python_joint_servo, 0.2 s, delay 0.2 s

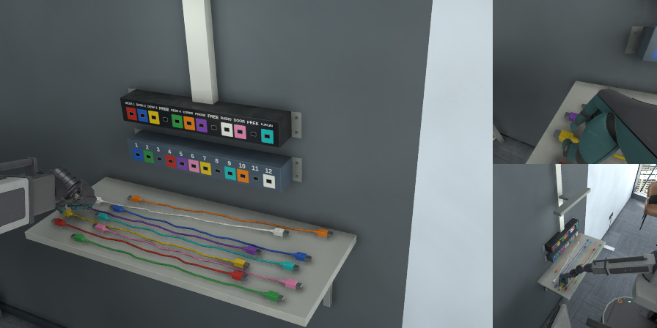R joints -19 69 80 37 -26 3, 652 300 31, -1 59 -81, 100 1 -1, 4, tips 15 30 121, 16 63 122, 7 36 87, -8 32 78, -18 32 70. Torso joints 688. Base. Camera -254 -810 820, 76 45 -46, 49 -87 -5
arm.servo_j([-0.327, 1.201, 0.080, 0.644, -0.452, 0.057])
arm.gripper.move(0.004)
arm.move_thumb(0.015, 0.030, 0.121)
arm.move_index(0.016, 0.063, 0.122)
arm.move_middle(0.007, 0.036, 0.087)
arm.move_ring(-0.008, 0.032, 0.078)
arm.move_little(-0.018, 0.032, 0.070)
torso.move(0.688)
base.move(0.000, 0.000, 0.000)

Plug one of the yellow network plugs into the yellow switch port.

arm.servo_j([-0.338, 1.174, 0.090, 0.666, -0.423, 0.038])
arm.gripper.move(0.006)
arm.move_thumb(0.015, 0.030, 0.122)
arm.move_index(0.016, 0.065, 0.122)
arm.move_middle(0.007, 0.037, 0.087)
arm.move_ring(-0.009, 0.031, 0.077)
arm.move_little(-0.017, 0.032, 0.071)
